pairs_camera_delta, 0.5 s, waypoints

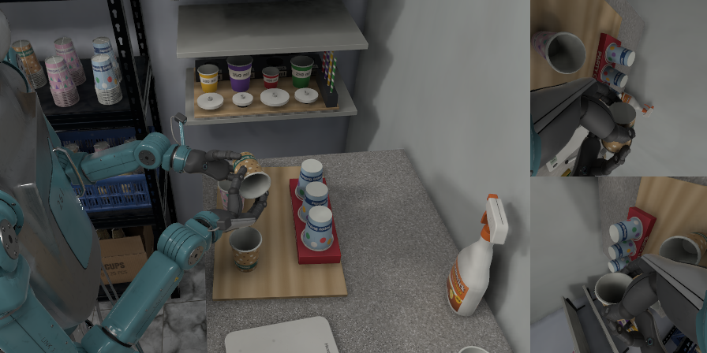R -27 9 1004, 30 -87 38, 54 48 69, 57, tips 15 12 124, 21 83 126, 4 83 126. L -44 -27 1047, 79 -3 -61, -54 -49 -68, 50, tips 15 -14 125, 21 -80 125, 4 -79 125. Base. Camera 1812, 1 -74 -67

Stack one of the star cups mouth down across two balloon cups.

R: position x=+0 y=+0 z=+0 grip=-15 thumb thumb_x=+0 thumb_y=+4 thumb_z=+0 index index_x=+0 index_y=-1 index_z=+0 middle middle_x=+0 middle_y=-1 middle_z=+0 | L: position x=+0 y=+2 z=-2 rotation rx=+0.0 ry=+0.0 rz=+0.1 grip=-18 thumb thumb_x=+0 thumb_y=-9 thumb_z=-1 index index_x=+0 index_y=+7 index_z=-1 middle middle_x=+0 middle_y=+5 middle_z=-1
